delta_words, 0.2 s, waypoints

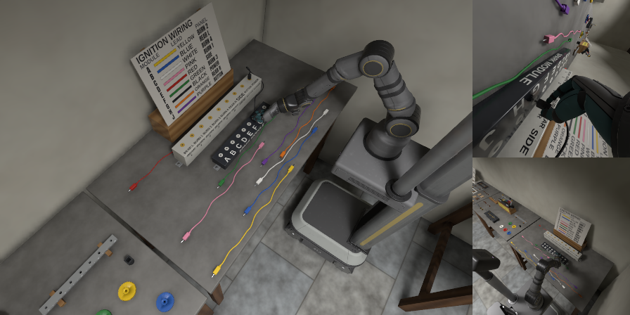R 92 949 801, -66 53 53, -59 6 -81, 6, tips 11 27 104, 13 53 105, 6 38 53. Base. Camera 1873, 1 85 52, 100 -1 0

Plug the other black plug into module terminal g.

R up 14 tipaway 0 open 1t500499500i500500499m500500500 B500500500
